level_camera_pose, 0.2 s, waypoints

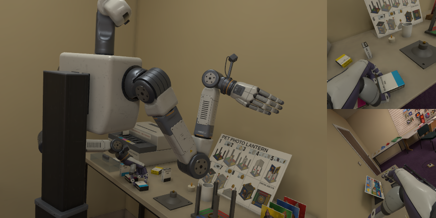R 387 108 1063, 93 36 10, 11 0 -99, 96, tips 15 -12 123, 21 106 124, 4 106 125, -13 107 122, -28 104 102. L -75 610 1475, 21 90 -37, -87 0 -49, 28, tips 15 -16 124, 16 -77 125, 6 -43 73, -10 -40 66, -21 -39 59. Base. Camera 632, 1 15 99, 100 -7 0
R597527516593536510511500401096t500500500i500500500m500500500r500500500l500500500 L481652619521590463413500451028t500500500i500500500m500500500r500500500l500500500 B500500500

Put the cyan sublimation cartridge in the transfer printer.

L481650619520591463412499452012t501483497i501517497m500500496r500500496l501499496
